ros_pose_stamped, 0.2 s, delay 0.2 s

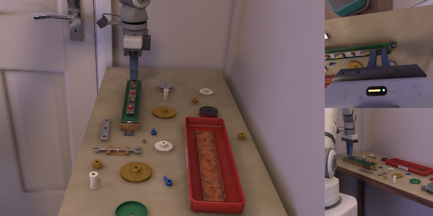R 555 226 61, 0 0 -100, 27 96 0, 13. Base. Camera 367 -687 444, 26 85 -47, 96 -27 5
pose: {position: {x: 0.5549, y: 0.2256, z: 0.0608}, orientation: {x: 0.135, y: 0.991, z: 0.002, w: 0.001}}
gripper: {position: 0.0131}
base: {forward: 0.0000, left: 0.0000, turn_left: 0.000}

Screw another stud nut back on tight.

pose: {position: {x: 0.5545, y: 0.2259, z: 0.0605}, orientation: {x: 0.169, y: 0.986, z: 0.001, w: 0.000}}
gripper: {position: 0.0001}
base: {forward: 0.0001, left: 0.0000, turn_left: 0.000}
